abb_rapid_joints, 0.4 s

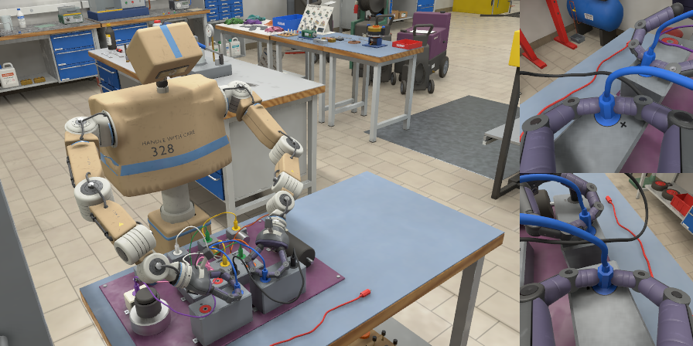R joints 75 19 -83 33 -40 39 133, 606 -117 104, 31 81 -50, 94 -34 2, 9, tips 0 -14 130, 0 11 130. L joints 60 9 -67 58 -22 -9 145, 610 -42 106, 58 -69 -44, -77 -64 0, 8, tips 0 13 128, 0 -11 129. Torso joints 495. Base. Camera 1431 -606 906, -74 51 -44, 58 81 -4
T_ROB_R: MoveAbsJ [74.6,18.8,-82.8,33.4,-39.7,39.0,132.6], vmax, fine, tool0;
T_ROB_R: g_MoveTo 9.0;
T_ROB_R: Set_thumb [0.0,-14.2,129.8];
T_ROB_R: Set_index [0.0,11.4,130.3];
T_ROB_L: MoveAbsJ [60.2,8.6,-67.4,58.3,-22.1,-8.6,145.3], vmax, fine, tool0;
T_ROB_L: g_MoveTo 7.5;
T_ROB_L: Set_thumb [0.0,13.0,128.2];
T_ROB_L: Set_index [0.0,-11.2,129.4];
Set_torso [494.6];
Set_base [0.0,0.0,0.0];

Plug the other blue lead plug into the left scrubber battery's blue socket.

T_ROB_R: MoveAbsJ [74.5,18.1,-83.7,32.0,-39.6,39.6,132.8], vmax, fine, tool0;
T_ROB_R: g_MoveTo 0.0;
T_ROB_R: Set_thumb [0.0,-8.1,125.8];
T_ROB_R: Set_index [0.0,0.4,123.8];
T_ROB_L: MoveAbsJ [60.0,8.3,-67.6,57.3,-22.3,-8.3,145.2], vmax, fine, tool0;
T_ROB_L: g_MoveTo 0.0;
T_ROB_L: Set_thumb [0.0,7.4,124.7];
T_ROB_L: Set_index [0.0,-0.8,123.4];
Set_torso [493.4];
